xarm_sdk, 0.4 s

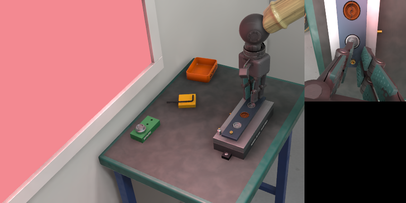R 720 -76 896, -1 0 -100, 99 -11 -1, 18. Camera 120 808 1746, 61 -48 -62, -69 -71 -13
arm.set_servo_cartesian([720.3, -75.8, 896.1, -179.7, 0.1, 83.9])
arm.set_gripper_position(137)

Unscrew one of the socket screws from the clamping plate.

arm.set_servo_cartesian([719.9, -75.2, 886.4, -179.8, 0.0, 84.0])
arm.set_gripper_position(0)
